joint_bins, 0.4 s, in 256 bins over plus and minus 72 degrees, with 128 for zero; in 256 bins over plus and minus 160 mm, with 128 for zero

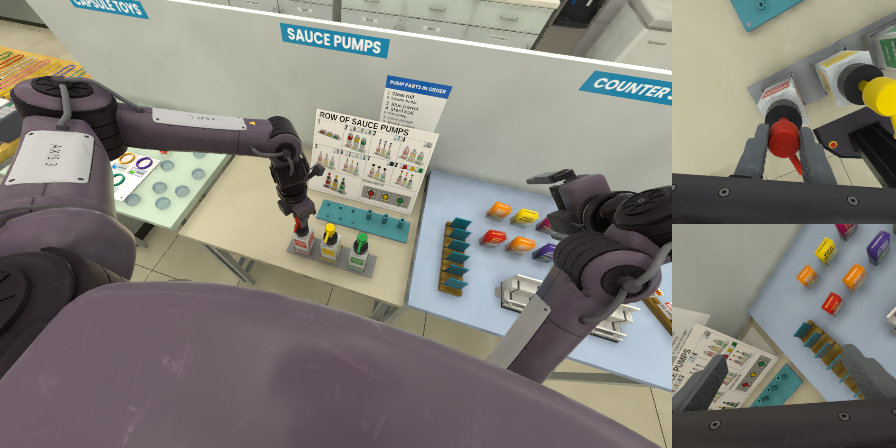R joints 6 -2 9 134 18 -101 23, 491 -291 1192, 64 0 -76, -58 -65 -49, 110. L joints 86 50 -112 102 -67 -8 109, 436 236 970, 0 0 -100, -53 -85 -1, 28. Torso joints 889. Base. Camera 113 19 1584, 48 16 -86, 31 -95 0

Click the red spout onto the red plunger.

128 128 128 128 128 128 128 255 130 129 129 131 126 128 129 30 128 128 128 128
